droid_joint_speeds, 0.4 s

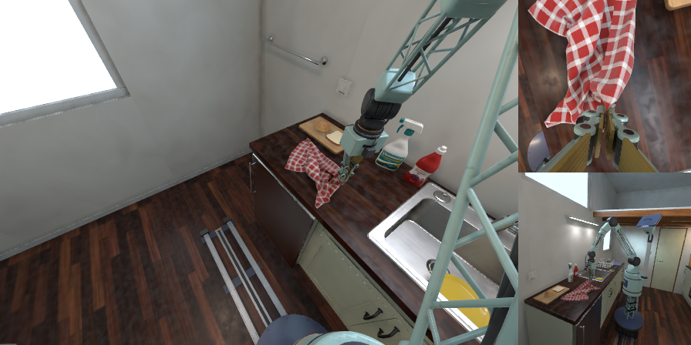R joints -5 35 119 0 26 -25, 684 60 276, 0 0 -100, 50 -87 0, 3. Torso joints 220. Base. Head 19 48. Camera 54 235 907, 63 21 -75, 32 -95 0

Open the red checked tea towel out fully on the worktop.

[0.03, 0.00, -0.01, 0.05, 0.01, -0.12, 0.97, 0.000, 0.000, 0.000, 0.000, 0.00, 0.00]
